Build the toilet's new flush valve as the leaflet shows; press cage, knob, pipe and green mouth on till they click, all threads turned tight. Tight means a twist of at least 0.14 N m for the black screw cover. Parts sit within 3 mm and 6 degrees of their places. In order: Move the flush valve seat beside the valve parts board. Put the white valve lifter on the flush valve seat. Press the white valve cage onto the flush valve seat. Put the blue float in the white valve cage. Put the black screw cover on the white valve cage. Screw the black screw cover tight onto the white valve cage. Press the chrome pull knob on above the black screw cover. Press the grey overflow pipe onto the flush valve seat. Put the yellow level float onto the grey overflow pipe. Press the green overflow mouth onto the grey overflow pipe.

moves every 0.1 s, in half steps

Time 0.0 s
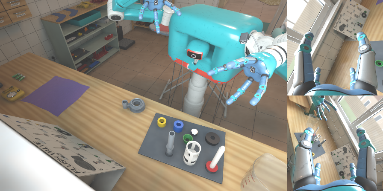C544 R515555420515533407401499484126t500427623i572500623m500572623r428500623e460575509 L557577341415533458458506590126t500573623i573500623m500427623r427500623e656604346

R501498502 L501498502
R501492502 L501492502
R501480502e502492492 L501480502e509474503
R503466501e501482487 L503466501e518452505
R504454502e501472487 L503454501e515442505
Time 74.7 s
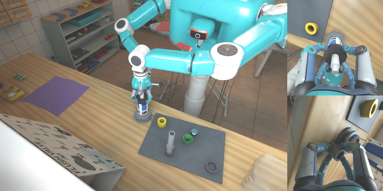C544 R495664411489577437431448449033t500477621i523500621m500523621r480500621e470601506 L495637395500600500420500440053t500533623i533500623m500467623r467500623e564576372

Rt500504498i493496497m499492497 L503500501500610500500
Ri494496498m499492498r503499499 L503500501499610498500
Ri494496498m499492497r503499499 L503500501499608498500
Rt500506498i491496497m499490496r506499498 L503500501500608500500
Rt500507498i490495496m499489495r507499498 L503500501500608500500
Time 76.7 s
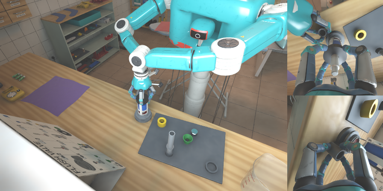C544 R495664411489577437431448449034t500477621i524500621m500524622r480500621e470601506 L496638395500600500600500491053t500533622i533500623m500467623r467500623e564571372

Ri495496499m499494498r502499500 L501498502500504500500
Ri495496498m499494498r502499499
Ri496496498m499495498r502499500
Ri497496498m499495498r501499500 Lt500487496i481500494m500520494r520500494
Rt500503499i497496499m499496498r500498500 Lt500495499i493500499m500507499r507500499
Ri497496499m499496498r501498500 Lt500501500i501500500m500499500r499500500
Ri496496499m499495498r501498500 L501496502t500502500i502500500m500498500r498500500
Rt500504499i495496498m499494498r502498499 Lt500503500i503500500m500497500r497500500
Ri494496498m499493498r503498499 L501494502t500504500i504500500m500496500r497500500
Ri495496498m499493498r502498499 L501494502500492500500t500507500i507500500m500494500r493500500
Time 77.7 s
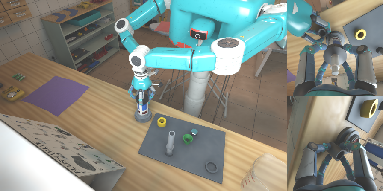C544 R495664411489577437431448449033t500477621i524500621m500524621r480500621e470601506 L496637395500600500600500490060t500537623i537500623m500463623r463500623e564571372

Ri495496499m499494498r502498500 L501496502500454500500r494500500e503510501
Rt500502499i497496499m499496498r500498500 L501498502500412500500m500496500
Rt500501499i498496499m499497498r500498500 L501498502500394500500
Rt500499500i500497500m499499499r498499500 L503498501500392500500
Ri501498500m499499500r498499501 L503498501501390502500
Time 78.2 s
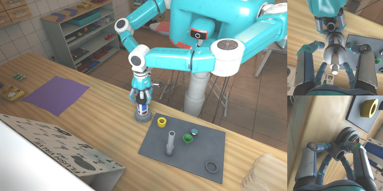C544 R495664411489577437431448449035t500476621i524500622m500524621r479500621e470601506 L496637395500600500579500561071t500542623i542500623m500458623r458500623e564573372

Rt500503499i496498499m499494498r502499499 L503496501501390502500
Rt500507497i489497496m499488495r510500496 L501496502500390500500
Rt500509497i487497495m499486494r512500495 L501498502500392500500
Rt500507498i489497496m499487495r509500496 L501498502501392502500
Rt500506498i491497496m499489496r507500497 L503496501501390502500
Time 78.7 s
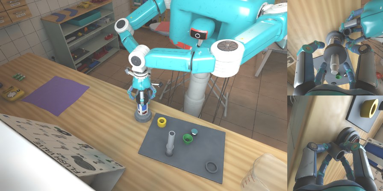C544 R495664411489577437431448449032t500477621i523500621m500523621r481500621e470601506 L496637395500600500488500599071t500542623i542500623m500458623r458500623e564573372

Rt500504499i492497497m499491497r505500498 L501496502500390500500
Rt500503499i495497498m499493497r504500498 L501496502500392500500
Rt500502499i496497499m499494498r502500499 L501498502498390501500
Rt500501499i497497499m499495498r501500499 L503498501498390501500e503514501
Rt500502499i498497499m499496498 L501498502501390502500
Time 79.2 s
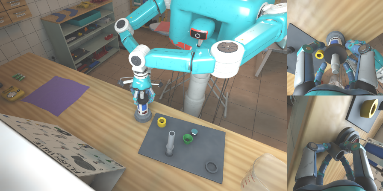C544 R495664411489577437431448449033t500476621i524500622m500523622r480500621e470601506 L496637395500600500408500540071t500542623i542500623m500458623r458500623e564575372

Rt500503499i496497498m499494498r503500499 L501496502501390502500
Rt500506498i492497497m499490496r506500498 L501496502500390500500
Rt500507498i489497496m499488495r508500497 L501496502500390500500
Ri489496496m499488495r508499497 L503498501501392502500
Ri490496496m499489495 L503498501501390502500
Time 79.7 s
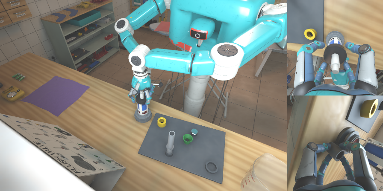C544 R495664411489577437431448449032t500477621i523500621m500523621r480500621e470601506 L495637395500600500413500450071t500542623i542500623m500458623r458500623e565577372

Rt500505498i492496497m499491496r505500498 L503498501500390500500
Rt500503499i494496498m499492497r504500499 L501496502500390500500
Ri495496498m499494497r503500499 L501496502500390500500
Ri496496498m499494498r502500499 L501498502500396500500
Ri496496498m499495498 L501498502500436500500
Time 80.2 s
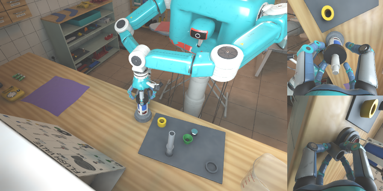C544 R495664411489577437431448449033t500477621i523500621m500523621r480500621e470601506 L496637395500600500507500400071t500542623i542500623m500458623r458500623e565578373

Ri496496498m499495498 L501496502500478500500
Ri496496499m499494498
Rt500504499i495496498m499493497r503499499
Rt500506498i491496497m499489496r507499498 Lt500496500i496500500m500504500r504500500
Rt500512495i482496492m498481491r514499494 Lt500488500i488500500m500512500r512500500
Rt500513494i481496490m498479489r516499492 L502498503500502500500m500512500r512500500
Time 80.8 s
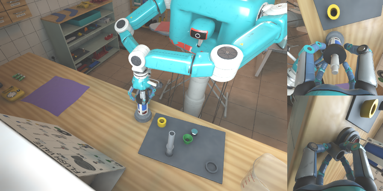C544 R495664411489577437431448449031t500478621i523500621m500522621r481500621e470601506 L496637395500600500516500401058t500535623i536500623m500464623r464500623e565578373

Ri481496490m498480489r516499492 Lt500498500i496500500m500504500r504500500
Rt500507497i489496495m498488494r508499496 L501498502500504500500t500495498i489500497m500511497r510500497
Rt500508497i488496495m498486494r510499496 Lt500487496i480500493m500521493r520500493
Rt500510496i485496493m498484492r512499495 Lt500483494i474500490m500526490r525500490
Rt500511495i482496491m498481490r514499493 L503496501498502501500
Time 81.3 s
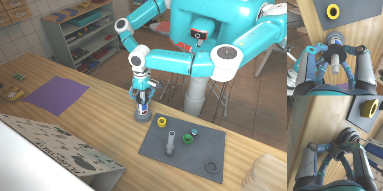C544 R495664411489577437431448449031t500478621i523500621m500522621r480500621e470601506 L496637395500600500514500401052t500532622i533500622m500467623r468500622e565578373

Rt500512494i481496490m498480489r516499492 L503496501498510501500i476500491
Ri481496490m498480489r516498492 L503500501500546500500
Ri481496491m498480490r515498493 L501502502500584500500
Ri481496491m498480490r515498493 L501502502500606500500
Ri481496491m498480490r515498493 L501500502499614498500
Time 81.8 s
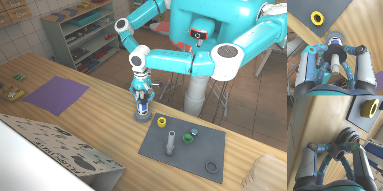C544 R495664411489577437431448449031t500478620i523500621m500522621r481500620e470601506 L496637395500600500451500413051t500532622i533500622m500467623r468500622e565577372

Ri481496491m498480490r515498493 L503500501499614498500
Ri481496491m498480490r515498493 L503500501500614500500
Ri481496491m498480490r515498493 L503500501500616500500
Ri481496491m498480490r515498493 L503500501500616500500
Ri481495491m498480490r515498493 L503500501500616500500
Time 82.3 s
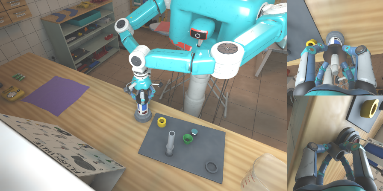C544 R495664411489577437431448449031t500478620i522500621m500522621r481500620e470601506 L496638395500600500400500503051t500532622i533500622m500467623r468500622e564575372

Ri481495491m498480490r515498493 L503500501497614499500
Ri481495491m498480490r515498493 L503500501497616499500
Ri481495491m498480490r515498493 L503500501500614500500
Ri481495490m498480489r515498492 L503500501500614500500
Ri481495490m498480489r515498492 L503502501499614498500
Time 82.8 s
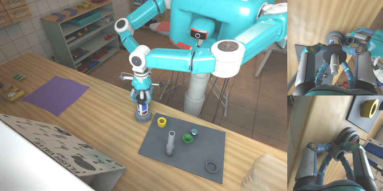C544 R495664411489577437431448449031t500478620i522500621m500522621r481500620e470601506 L496638395499600500455500589051t500532622i533500622m500467623r468500622e564573372

Ri481495491m498480490r515498493 L501502502499618498500
Ri481495490m498480489r515498493 L501502502499616498500
Ri481495490m498480489r515498493 L503504501499616498500
Ri481495490m498480489r515498493 L503504501500610500500e502508499
Ri481495490m498480489r515498493 L503504501500590500500
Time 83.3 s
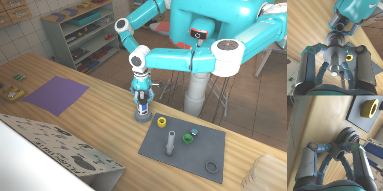C544 R495664411489577437431448449031t500478620i522500621m500522621r481500620e470601506 L496638395500600500556500583051t500532622i533500622m500467623r468500622e564573372

Ri481495490m498480489r515498493 L501504502499568498500
Ri481495490m498480489r515498493 L501504502499558498500
Ri481495490m498480489r515498493 L503504501500556500500
Ri481495490m498480489r515498493 L503504501500556500500
Ri481495490m498480489r515498493 L503504501499552498500
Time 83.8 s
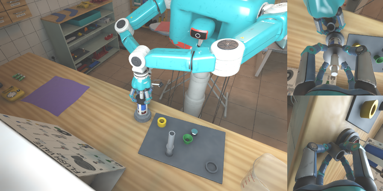C544 R496664411489577437431449449031t500478620i523500621m500522621r480500620e470601506 L495638395499600500588500548051t500532622i533500622m500467623r468500622e564572372

Ri481495490m498481490r515498493 L503504501499534498500
Ri481495489m498483491r515498493 L504504499499514498500
Ri481495490m498484492r515497494
Ri481495489m498484492r515497493
Rt500510496i485498493m498488494r511498495
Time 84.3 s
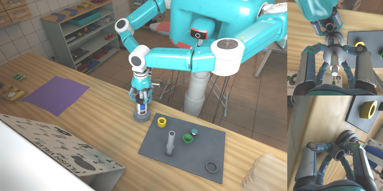C544 R496663411489577437431449449031t500477621i523500621m500520620r481500620e470601506 L495638395499600500594501535051t500532622i533500622m500467622r468500622e564572372

R494496502t500503499i495498498m499496499r504499499
R495494503t500499500i501500500m500501500r499500500
R497492502t500498500i502500500m500502500r498500500
R498488504t500497500i502500500m500503500r496500500
R499476517t500497500i503500499m500504500r495500500
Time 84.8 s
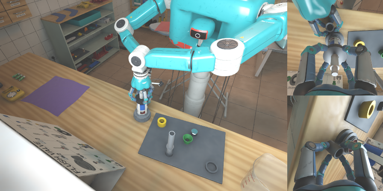C544 R496662411489577437431448449037t500472621i527500622m500523620r479500620e470600506 L495638395499600500594501534051t500532622i533500622m500467622r468500622e564572372

R502462532t500493501i507500500m500509502r489500502e481478526
R498454544500504500500t500494501i506500500m500509502r490500502e479472533
R490450547500508500500t500496501i505500501m500508502r491500502
R468448550500518500500m500505501 L503500501
R446446552502526499500t500499501
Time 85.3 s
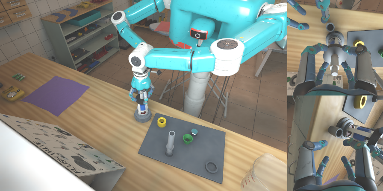C544 R492650423484577438428448455053t500466622i534500623m500533623r467500623e464594516 L495638395500600500594500533051t500532622i533500622m500467623r468500622e564572372

R435446554502530499500e482460552 L503500501
R432444554502532499500m500501500r499500500e483454551 L503498501
R434444553502532499500e487454549
R434444553502530499500
R432444554502530499500 L503496501
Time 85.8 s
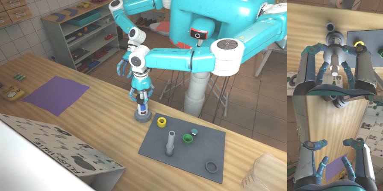C544 R471635439467578447416450479055t500465623i535500623m500534623r466500623e460582531 L496638395500600500594500533051t500532622i533500622m500467623r468500622e564572372

R431444552502532499500
R433446551502532499500 L501494502
R437448550501530502500e502454539 L501492502
R451458542501524502500e502460532 L501488502i476499491r523499492
R465468527500516500500 L501488502
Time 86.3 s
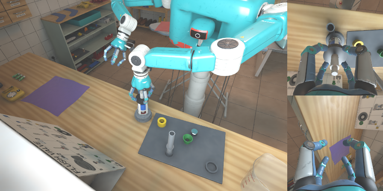C544 R455622452454578458414450501055t500465623i535500623m500534623r466500623e461570542 L496637395500600500594500534051t500532622i533500622m500467623r468500622e564572372

R483482514500508500500
L501494502
hold
R503498501500500500500
hold
L501502502
L501508502
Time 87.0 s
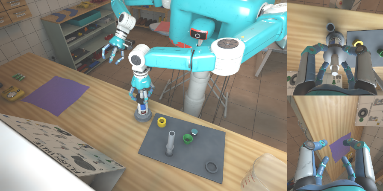C544 R453621453453579459413450502055t500465623i535500623m500534623r466500623e461568544 L496637395500600500594500534051t500532622i533500622m500467623r468500622e564572372

L503506501
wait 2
Lt500489497i481499494m500519494r518499495
L501498502t500496499i493500499m500507499r506500499
L501496502t500501500i501500500m500499500r499500500
Lt500502500i502500500m500498500r498500500
L503496501t500503500i503500500m500497500r497500500
L503490501t500504500i504500500m500496500r496500500
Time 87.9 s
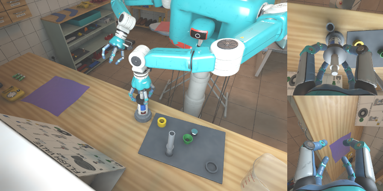C544 R453621453453579459413450502055t500465623i535500623m500534623r466500623e461568544 L496638395500600500594500534058t500535622i536500623m500464623r464500623e564572372

L501468502t500505500i505500500m500495500r495500500
R501496502 L501442502
L506410501r497500500
L516392495499496503500t500502501
L549412480499474510500
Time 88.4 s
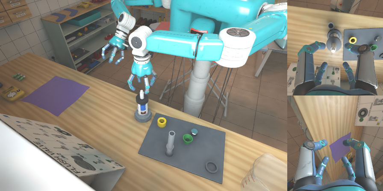C544 R453621453453579459413450502055t500465623i535500623m500534623r466500623e461568544 L498617394498600500593502537067t500540623i540500623m500460623r460500623e565562369

L583450463498448516500
L606476450499434517500
L612492449503432515500
L614498448503432508500
L612500449506432501500
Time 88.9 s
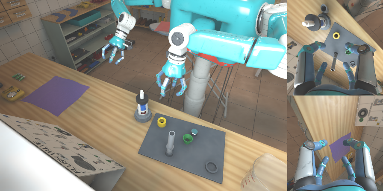C544 R453621453453579459413450502055t500465623i535500623m500534623r466500623e461568544 L526613379488599495554511584068t500541623i540500623m500460623r460500623e593558347

L611500447508432495500
L609500448510432489500
L600508452510434486500
L585522459510442486500
R501498502 L553544475506466491500
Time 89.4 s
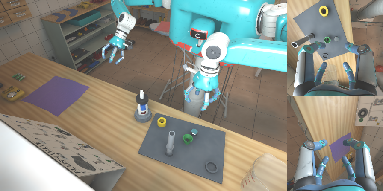C544 R453621453453579459413450502055t500465623i535500623m500534623r466500623e461568544 L552617366499600499499501600068t500541623i540500623m500460623r460500623e619557340

L526562488
L507570496
L502570499500500500500
L500570500
L501572502
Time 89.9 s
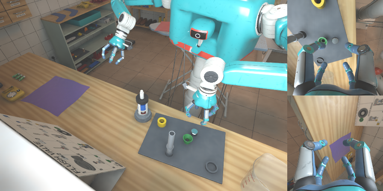C544 R453621453453579459413450502055t500465623i535500623m500534623r466500623e461568544 L554637365500600500497500600068t500541623i540500623m500460623r460500623e621567340

L500572500
L500570500
L500562500
L501552502
L501528502
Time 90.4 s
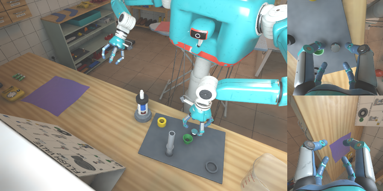C544 R453621453453579459413450502055t500465623i535500623m500534623r466500623e461568544 L554653365500600500497500600068t500541623i540500623m500460623r460500623e619577341

hold
hold
hold
L503518501t500495500i496500500m500505500r505500500
L503538501
L503542501t500495500i496500500m500505500
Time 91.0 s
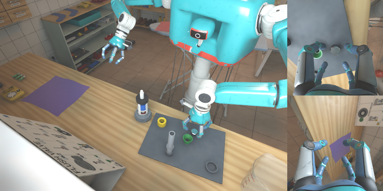C544 R453621453453579459413450502055t500465623i535500623m500534623r466500623e461568544 L554659365500600500497500600061t500537623i538500623m500462623r463500623e618580342

L500534500t500495500i496500500m500505500r505500500
L500518500t500495500i496500500m500505500r505500500
L501504502t500495500i496500500m500505500
Lt500495500i496500500m500505500r505500500
Lt500495500i496500500m500505500r505500500
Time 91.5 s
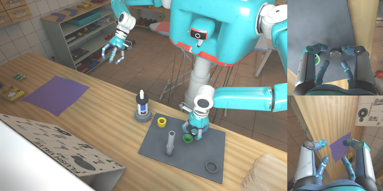C544 R453621453453579459413450502055t500465623i535500623m500534623r466500623e461568544 L554664365500600500497500600047t500530623i532500623m500469623r469500623e618583343

Lt500495500i496500500m500505500
Lt500495500i496500500m500505500r504500500
Lt500495500i496500500m500505500r504500500
L500498500t500495500i496500500m500505500r504500500
L500500500t500495500i496500500m500505500r504500500
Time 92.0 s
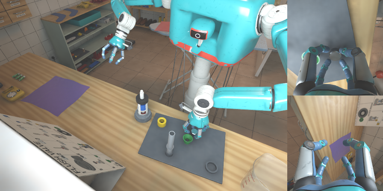C544 R453621453453579459413450502055t500465623i535500623m500534623r466500623e461568544 L554664365500600500497500600033t500522623i527500623m500476623r475500623e618583343

L501500502t500495500i496500500m500505500r504500500
L501500502i496500500m500505500r504500500
Lt500500499i496500500m500500499r505500500
L501500502i496500500m500500499r500500501
Li496500500r499500499
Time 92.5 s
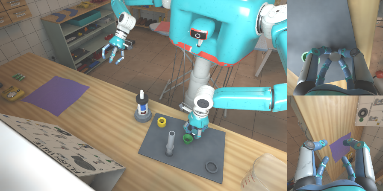C544 R453621453453579459413450502055t500465623i535500623m500534623r466500623e461568544 L554664365500600500497500600029t500520623i522500623m500478623r478500623e618583343

Li496500500r499500499
Lt500495499i495500498m500507498r509500497
Lt500491497i489500495m500513495r516500494
Li490500495
L503494501t500491496i488500494m500514494r515500494
L501468502
L498438501
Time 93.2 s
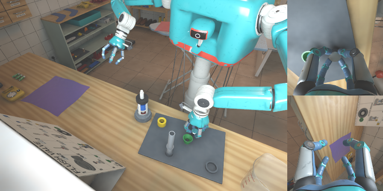C544 R453621453453579459413450502055t500465623i535500623m500534623r466500623e461568544 L554662365500600500497500600026t500519623i519500622m500479623r480500623e618582342

L495412503
L491396508
L477392515
L459400522
L434412534
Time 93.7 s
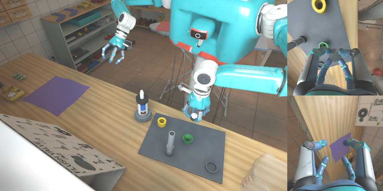C544 R453621453453579459414450502055t500465623i535500623m500534623r466500623e461568544 L548636368500600500497500600026t500519623i519500622m500479623r480500623e615570341

L414430544m499513494e409472518
L400450551
L391464556
L390470558
L391472556
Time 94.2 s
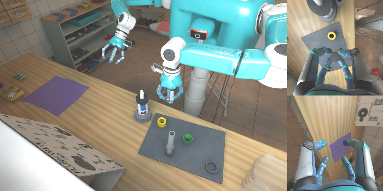C544 R453621453453579459413450502055t500465623i535500623m500534623r466500623e461568544 L521623382501600500497500600026t500519623i519500622m500479622r480500623e586565351

L393472555i487500494m499514494r516500493
L396472553t500489495i486500493m499516493r517500492
L416478543t500488494i484500492m499518492r519500491
L441484531t500487493i483500491m499518491r520500490
L469490515t500489495i486500493m499516493r517500492
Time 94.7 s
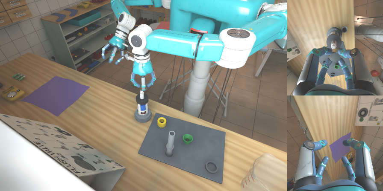C544 R453621453453579459413450502055t500465623i535500623m500534623r466500623e461568544 L496618395501600500497500600026t500519623i519500622m500479622r480500623e565562370

Lt500492496i489500495m499513495r514500494
Lm499513495
L503496501m499513494
L501498502m499513494
L503506501
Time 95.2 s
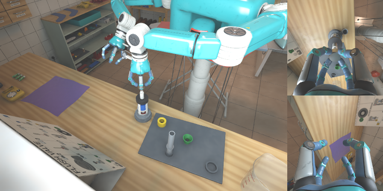C544 R453621453453579459413450502055t500465623i535500623m500534623r466500623e461568544 L495618395500600500497500600026t500519623i519500622m500479623r480500623e564562371

L503514501m499513495
L502518499m499513495
L502516499m499513495
L501514502m499513494
L501514502m499513494
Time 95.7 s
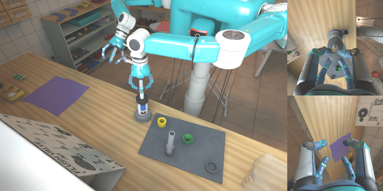C544 R453621453453579459413450502055t500465623i535500623m500534623r466500623e461568544 L495623395500600500497500600026t500519622i519500622m500479623r480500623e564565371

L503516501m499513494
L503514501m499513494
L501506502m498513495
L501502502t500491496i487500495m498514494r515500494
Lt500489495i485500493m498516493r517500492
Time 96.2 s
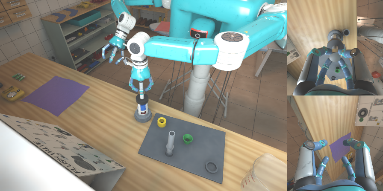C544 R453621453453579459413450502055t500465623i535500623m500534623r466500623e461568544 L495625395500600500497500600026t500519622i520500622m500479623r480500623e564566371

Lt500488494i484500492m498518492r519500491
Lt500485492i479500488m499522488r523500487
L501506502t500479487i471500481m499531481r532500480
L501508502t500478487i470500481m499532480r533500479
L503512501i470500481m499531480
